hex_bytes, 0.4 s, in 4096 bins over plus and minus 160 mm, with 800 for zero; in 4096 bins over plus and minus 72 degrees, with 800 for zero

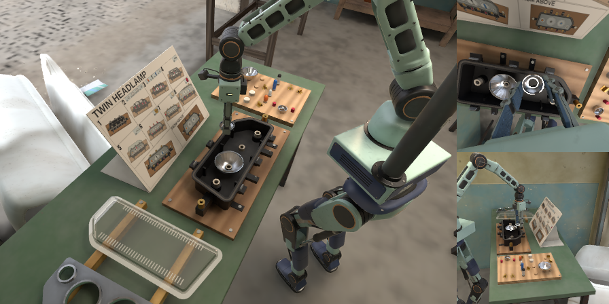R 36 640 713, 1 100 1, 1 -1 100, 49. Base. Camera 765, 5 74 67, 100 -6 0

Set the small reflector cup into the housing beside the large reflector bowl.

8B037F8658028076D2AFD800800800
